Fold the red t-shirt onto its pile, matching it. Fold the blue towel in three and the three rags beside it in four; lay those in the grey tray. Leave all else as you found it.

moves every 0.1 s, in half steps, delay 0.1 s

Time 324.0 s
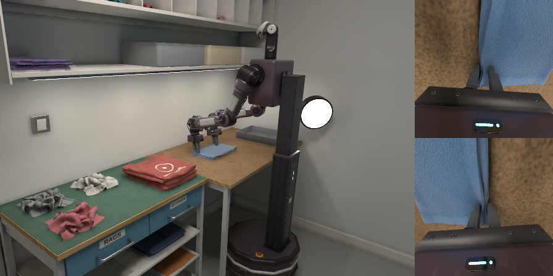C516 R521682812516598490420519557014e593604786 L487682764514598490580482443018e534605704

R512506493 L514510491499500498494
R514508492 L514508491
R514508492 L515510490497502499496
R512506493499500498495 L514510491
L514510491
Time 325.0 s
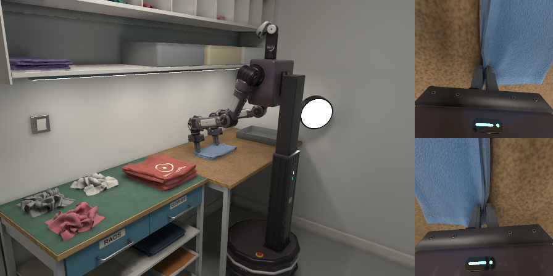C516 R522681810515598490420518557010e595606785 L488681763514598490580482443006e536606703

hold
R511502496 L512504493
R515496494500500500500 L514498492
R517488494500500500497 L516490492500500500500
R518482491500500500497 L518480491501500502500
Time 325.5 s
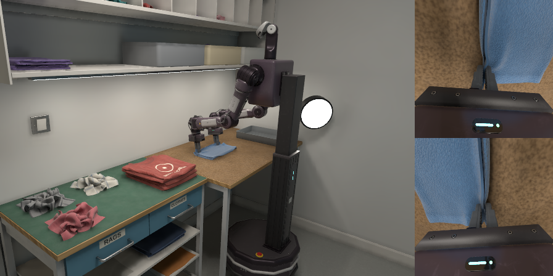C516 R523680810515598490420518557008e596606784 L489680762515598490580482443005e537607703

R518474491501500502497 L517472489501500502500
R515468490503500503500 L515466490501500502500
R512468491 L514468491501500502500
R510474492501500502500 L512474491501500502500
R509480495 L509482495
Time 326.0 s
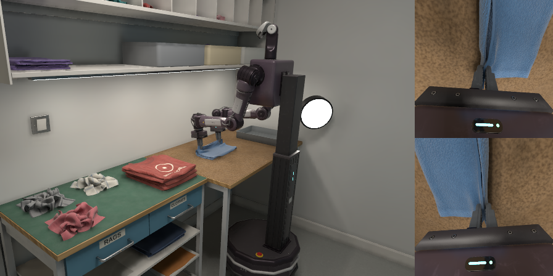C516 R526673808513599491419516557007e601609779 L493673760513599491581484443005e544609700

R507488497 L505488496
R504494499
L502498499
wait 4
R502498499 L502498499
R502488499e499490503 L502488499e496488501
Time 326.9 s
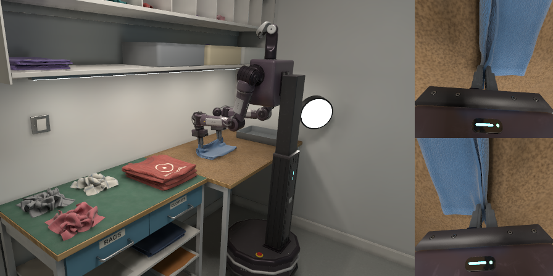C516 R527670807512599491419515557007e602609777 L493671759512599491581485443005e546610700

R502472499e499472503 L502472499e496472501
R502458499e497460503 L502458499e496460501
R502452499e494456502 L503452497e497456503
R504450499e494456502 L503450497e498456505
R502456499e495456504 L502456499e495456504
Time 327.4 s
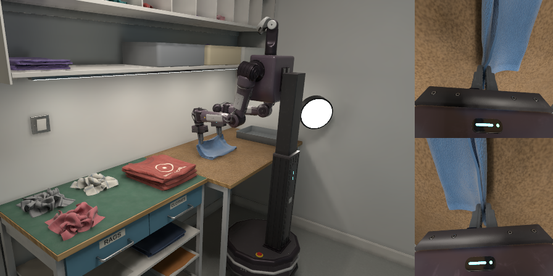C516 R527662807513599491419515557007e603602777 L493662759512599491581485443005e547602700

R502470499e497458508 L502470499e489458500
R502486499e497474508 L502486499e489474500
Re496492506
hold
hold
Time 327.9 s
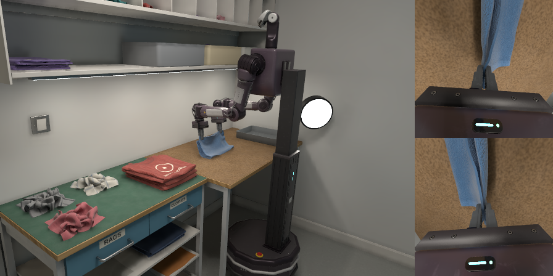C516 R527656807513599491419516557007e603594777 L494656759512599491581484443005e546594700

hold
L501498497
hold
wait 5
Re489498506
L502498499
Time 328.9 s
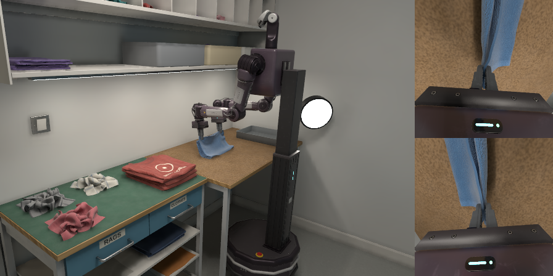C516 R527655807513599491419515557007e603594777 L493656759512599491581485443005e546595700

Re486494508
R501498497501500502500 L502496499501500502500
R503492497504500505500 L503492497504500505500
R505488496505502507500 L507488495505500507500
R509482495506502511500 L509482495506500511500
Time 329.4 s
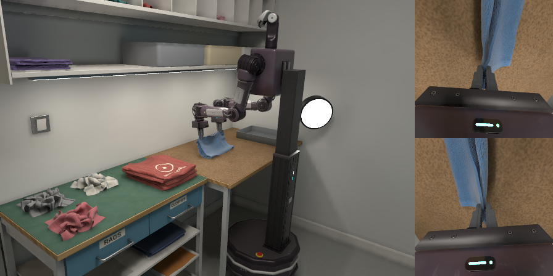C516 R527655807511599492419513557007e602594777 L493655759511599492581487443005e547595699

R509476495509500514500 L507476495509500514500
R509474495513500517500 L508472493512500515500
R509472495513500517500 L509470495513500517500
R509470495513500517500 L509470495513500518492
R507468495512500519500 L507468495513500518500
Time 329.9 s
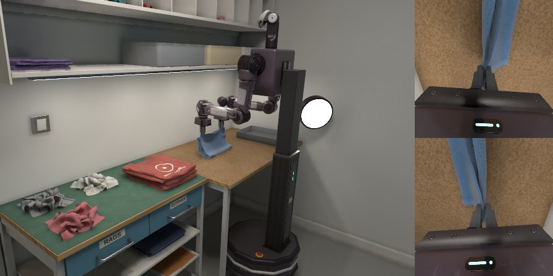C516 R529649806498600502419497558007e612597775 L495649758498600501582502442005e553597691

R503468497512500519500 L503468497513500517500
R502468499513500517500 L502468499511500517500
R502468499513500517500 L502468499511500517500
R502468499512500519500 L502468499513500517500
R502466499512500519500 L500468500513502518500
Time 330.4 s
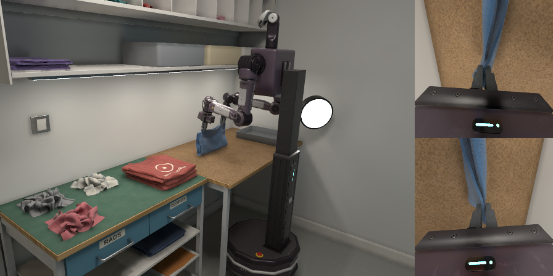C516 R530640805482597514421477557007e625597779 L496640758481597513579522444004e553597678

R502470499513502517500 L499470503513504517500
R501476502512508515500 L492474512512508515500
R503480507511512513500 L483480523511512513500
R504482509511514513500 L481482529511514511500
R504482509511514513497 L483482528511516511500
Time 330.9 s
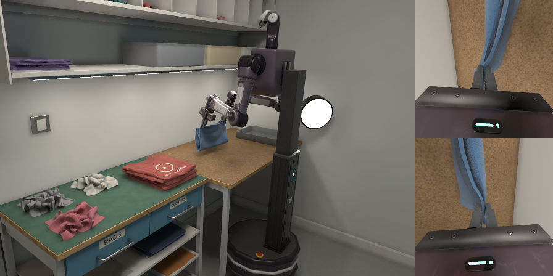C516 R530633806469592526428460557007e635594793 L494633760469592525572540443004e545595666

R505480507509514514500 L482480526511516513500
R504480505509514514500 L482480526511514513500
R504480505511514513500 L482480526511514513500
R505482507511516511500 L482480526512516510500
R505482507511516511500 L483482528512516510500
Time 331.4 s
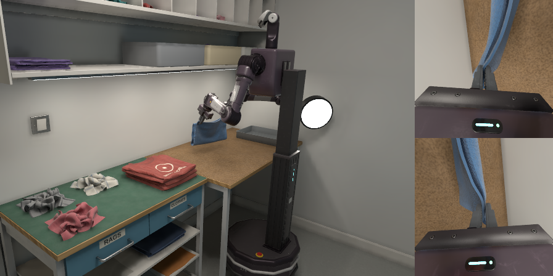C516 R531628808463584539442446561007e636584814 L489628768463585539558553439004e534592663

R505482507510516509500 L483482530511516511500
R503484507512516508500 L484484532510516509500
R501484504512516508500e459478528 L482482532512516508500
R500484506512518508500e461484517 L485482534514518508500
R502484506511518507500e463486514 L484484532511518507500
